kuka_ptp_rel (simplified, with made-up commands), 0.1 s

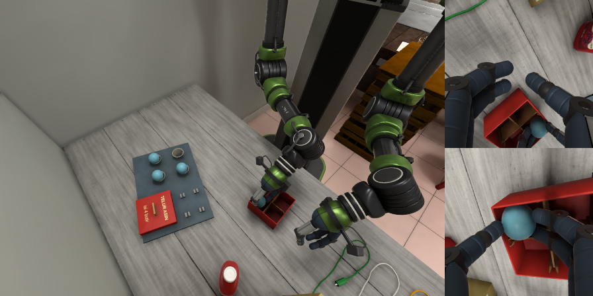R joints -44 5 91 -52 -71 -112, 506 24 68, 27 -10 -96, -91 30 -29, 30, tips 0 -25 145, 12 22 147, -12 21 147. L joints 5 -1 108 42 -66 118, 570 181 134, 34 -9 -94, 59 -75 29, 14, tips 0 16 145, 12 -15 146, -12 -15 147. Torso joints 576. Base. Camera 795 69 702, -49 -34 -80, -57 82 0

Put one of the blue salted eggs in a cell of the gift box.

R: GRIP(28.8)
R: SET_thumb({thumb_x 0.0, thumb_y -3.0, thumb_z 0.5})
R: SET_index({index_x 0.0, index_y 2.1, index_z 0.1})
R: SET_middle({middle_x 0.0, middle_y 3.1, middle_z 0.5})
L: GRIP(14.5)
